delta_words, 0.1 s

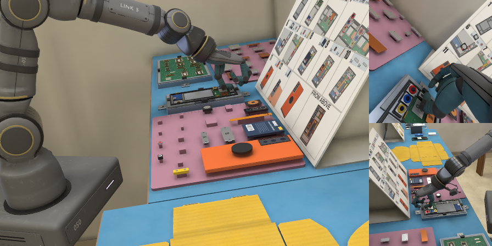R 81 329 944, 13 99 2, 99 -13 2, 5, tips 14 26 91, 15 52 92, 6 37 60. Base. Camera 352, -6 39 92, 99 14 0

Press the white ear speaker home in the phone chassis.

R right 1 down 5 tipnear 1 tipright 1 close 1t500500500i499500500m500500502 B500500500
